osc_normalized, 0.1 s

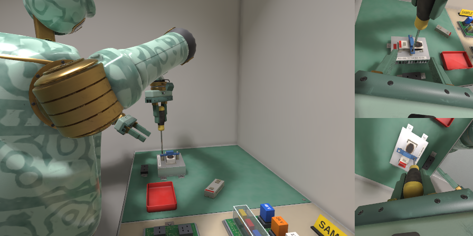R 480 102 218, 0 -4 -100, -99 -12 0, 29. L 433 153 147, 55 -62 -56, -75 -67 0, 70. Base. Camera -23 -586 388, 64 74 -19, 75 -66 -3

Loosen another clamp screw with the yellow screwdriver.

[0.000, 0.000, 0.000, -0.002, 0.001, 0.345, 0.99, 0.000, 0.000, 0.000, 0.000, 0.000, 0.000, -0.28, 0.000, 0.000, 0.000]
